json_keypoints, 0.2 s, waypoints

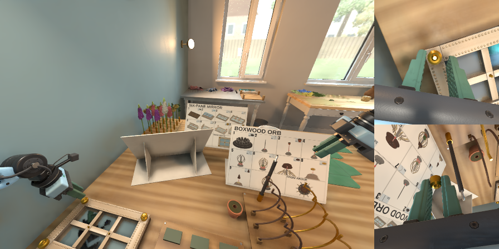R 418 -543 281, 30 35 -89, -78 63 -1, 15. L 635 302 84, 18 -28 -94, -85 -52 0, 30. Base. Head -15 28. Camera 204 -24 564, 85 -23 -47, -26 -97 0
{"right": {"points": [381.9, -584.4, 388.0, 431.2, -553.5, 281.6, 404.2, -531.6, 281.2]}, "left": {"points": [613.6, 335.9, 197.5, 613.5, 288.9, 84.3, 655.9, 314.8, 84.4]}, "base": [0.0, 0.0, 0.000], "head": [-0.265, 0.484]}

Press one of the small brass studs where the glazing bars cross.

{"right": {"points": [395.2, -537.1, 412.5, 436.8, -501.8, 305.2, 419.9, -491.2, 303.9]}, "left": {"points": [613.8, 336.0, 197.5, 613.6, 288.9, 84.3, 656.1, 314.8, 84.4]}, "base": [0.2, 0.0, 0.000]}
